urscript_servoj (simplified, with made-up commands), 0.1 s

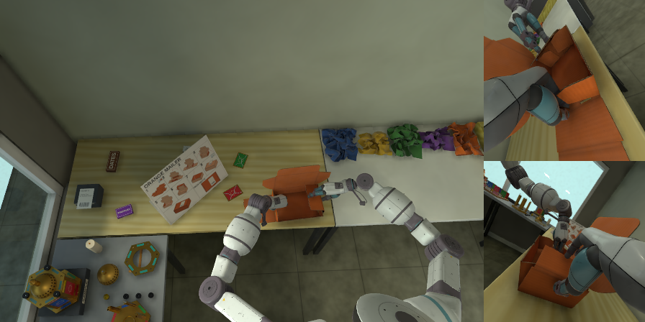R joints 61 42 -52 82 122 -52 -76, 729 -101 894, 9 52 -85, 16 83 53, 45, tips 22 14 153, 22 103 155, 9 54 87. L joints 65 38 -58 88 74 -53 -57, 761 112 826, 31 4 -95, -9 100 1, 0, tips 18 -43 153, 25 -63 155, 9 -57 78. Torso joints 513. Base. Camera 130 401 2578, 47 -8 -88, -20 -98 -1
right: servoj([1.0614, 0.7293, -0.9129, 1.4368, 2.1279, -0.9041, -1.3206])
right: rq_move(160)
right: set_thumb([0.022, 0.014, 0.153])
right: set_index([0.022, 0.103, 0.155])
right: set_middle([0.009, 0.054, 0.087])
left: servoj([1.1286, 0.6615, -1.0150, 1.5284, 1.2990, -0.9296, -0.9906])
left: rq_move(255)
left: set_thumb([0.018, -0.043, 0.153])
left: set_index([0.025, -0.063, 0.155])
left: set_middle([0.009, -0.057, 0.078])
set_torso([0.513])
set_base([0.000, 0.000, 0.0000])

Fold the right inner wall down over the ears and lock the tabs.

right: servoj([1.0620, 0.7273, -0.9177, 1.4289, 2.1222, -0.9037, -1.3195])
right: rq_move(192)
right: set_thumb([0.022, 0.024, 0.153])
right: set_index([0.023, 0.087, 0.154])
right: set_middle([0.009, 0.054, 0.086])
left: servoj([1.1284, 0.6587, -1.0160, 1.5225, 1.3010, -0.9299, -0.9942])
left: rq_move(238)
left: set_thumb([0.020, -0.035, 0.153])
left: set_index([0.023, -0.079, 0.154])
left: set_middle([0.009, -0.055, 0.084])
set_base([0.000, 0.000, 0.0002])
